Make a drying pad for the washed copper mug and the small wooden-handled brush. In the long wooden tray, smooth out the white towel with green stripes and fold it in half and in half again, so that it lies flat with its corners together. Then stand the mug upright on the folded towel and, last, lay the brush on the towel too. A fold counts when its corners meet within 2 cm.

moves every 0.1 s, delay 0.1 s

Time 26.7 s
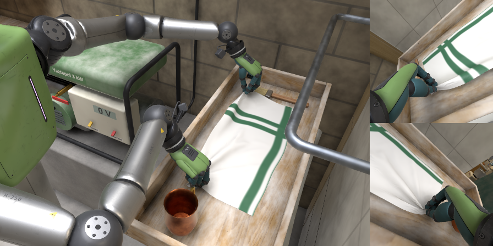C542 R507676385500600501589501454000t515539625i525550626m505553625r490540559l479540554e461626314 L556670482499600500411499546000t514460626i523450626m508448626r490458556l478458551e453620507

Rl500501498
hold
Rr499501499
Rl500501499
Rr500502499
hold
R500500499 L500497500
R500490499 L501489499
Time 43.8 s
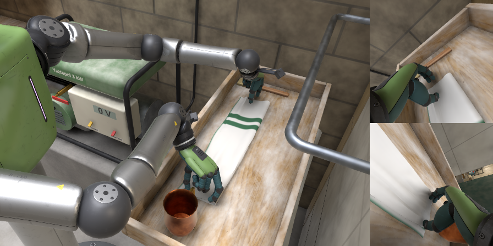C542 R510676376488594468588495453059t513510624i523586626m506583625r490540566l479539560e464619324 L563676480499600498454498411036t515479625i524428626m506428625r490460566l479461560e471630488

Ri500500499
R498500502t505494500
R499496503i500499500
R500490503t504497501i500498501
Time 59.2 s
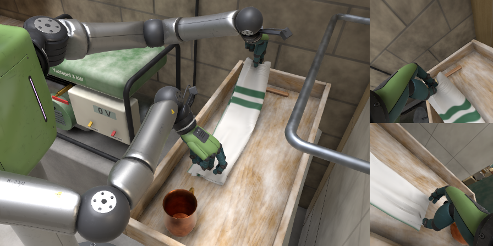C542 R514667392500600501589501454054t515513625i523582626m506581625r490540566l479539560e463620322 L560637477504600507454508411000t514463625i524452625m507450625r490457556l478458551e474617489

hold
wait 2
R501506498500494500500
R502513497500489500500
R502518497500488501500
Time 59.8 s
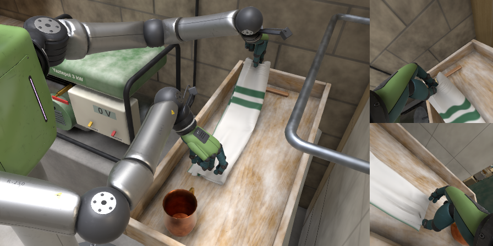C542 R515669392500600500591500459055t515512625i523582626m507582625r490540566l478539560e463621319 L560637477504600507454508411000t514463625i524452625m507450625r490457556l478458551e474618489

R501518499500491501500
R500514500500495500500
R500509500
R500505500
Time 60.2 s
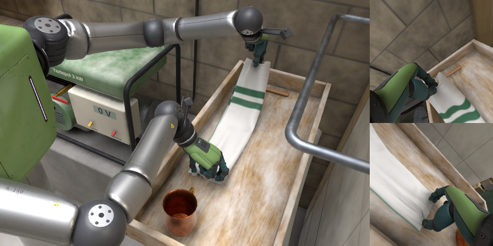C542 R515676391499600500595501470055t515512625i523582626m506582625r490540566l478539560e462624317 L560637477504600507454508411000t514463625i524452625m507450625r490457556l478458551e474618489

R500503500
hold
Ri501500500
L501500500
Rm500500501
Rt500497500i500503500m500503501
R499502500t500490499i500510499m500510500
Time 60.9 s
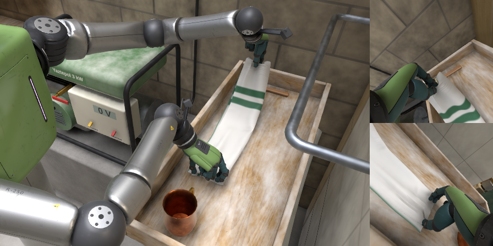C542 R515676391500600500595500470055t515511625i524582626m506582625r490540566l478539560e462624317 L560637477504600507454508411000t514463625i524452625m507450625r490457556l478458551e474618489

R498503501t500488499i500512499m500512500
R497503501t500489499i500508499m500512500
R496502501i500502500m500509500
R497502500t500500501i500498501m500506501
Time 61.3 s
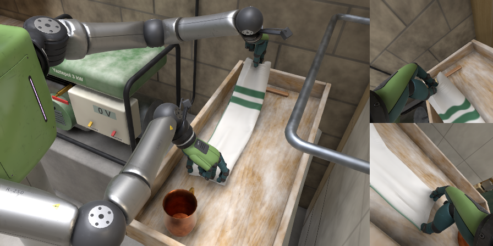C542 R514676392500600500595500470078t515499624i524593625m506592625r490540566l478539560e462624318 L560637477504600507454508411000t514463625i524452625m507450625r490457556l478458551e474618489

R497502500t500504501
R497502500
R498502500m499500501
R499500500m499498501
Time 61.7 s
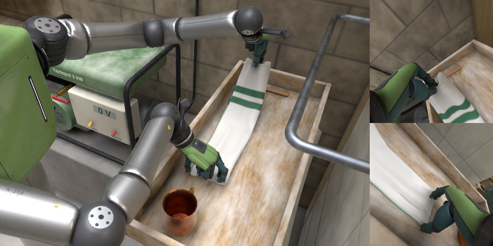C542 R513676392500600500595500470077t515502624i524591626m506596625r490540566l478539560e462624317 L560637477504600507454508411000t514463625i524452625m507450625r490457556l478458551e474618489

R499495500t501505500i500499500m500498500r500500499e502494499
R499483500t501511500i500495500m500494500r500500497l501500498
R500469499t500499500i500500499m500499500r501500500l501500500
R498457495500499500500t500501500i500501500m500499500r500500501e505476492
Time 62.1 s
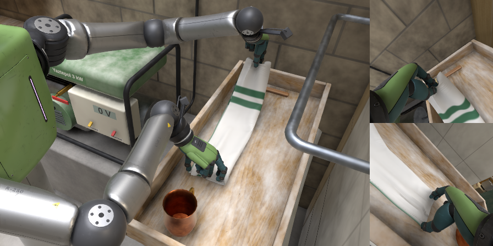C542 R513671392500600500595500470066t515509625i524588626m506592626r490540565l479539559e463620317 L560637477504600507454508411000t514463625i524452625m507450625r490457556l478458551e474618489

R495450491500498500500t500494500i500503500m500499500l500500501e506462486
R493448486500498500500e504460481
R490451481500498500500e500469477
R484462472500498500500e495480469
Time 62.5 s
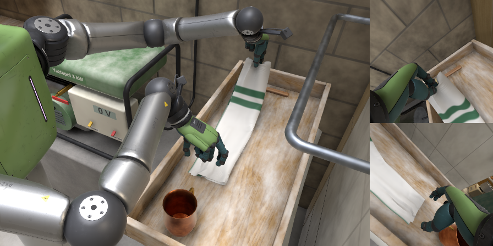C542 R510650387500600500596500472072t515504625i524591626m506592626r490540566l479539560e464606309 L560637477504600507454508411000t514463625i524452625m507450625r490457556l478458551e474618489

R480472462500498500500
R477483455500498500500
R475491453500498501500
R474496453e477499453
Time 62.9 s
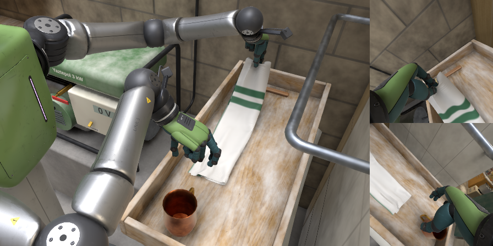C542 R501639370501600501597499475073t515503625i524591626m506591626r490540566l479539560e458603290 L560637477504600507454508411000t514463625i524452625m507450625r490457556l478458551e474618489

R474497453499499501500e473498453
R474497451e468499452
R475498453500499501500e464501455
R477498457500498501500e463501459
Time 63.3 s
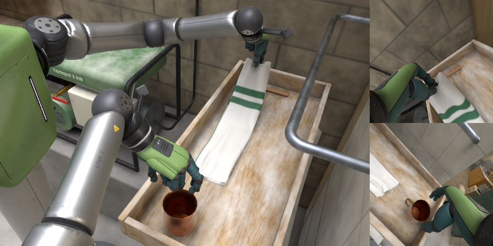C542 R490637349501600500597499477073t515503625i524591626m506591626r490540566l479539560e445602269 L560637477504600507454508411000t514463625i524452625m507450625r490457556l478458551e474618489

R478498461e463500464
R483498469
R489498479
R494499489
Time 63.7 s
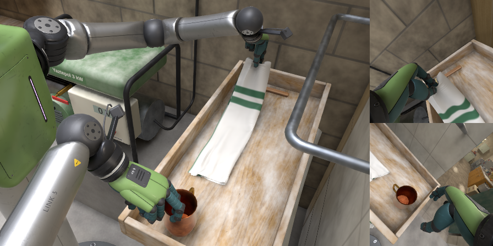C542 R482637334500600500598500478073t515503625i524591626m506591626r490540566l479539560e432602257 L560637477504600507454508411000t514463625i524452625m507450625r490457556l478458551e474618489

hold
R500500500500499500500
hold
R500500500500500500500
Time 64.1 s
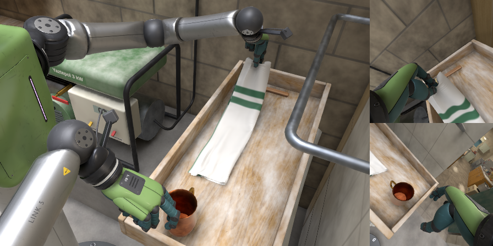C542 R481636332500600500598500479073t515503625i524591626m506591626r490540566l479539560e430602256 L560637477504600507454508411000t514463625i524452625m507450625r490457556l478458551e474618489

L499499499
L494497491501500500500
L488494481501500499500
L483492472501500499500
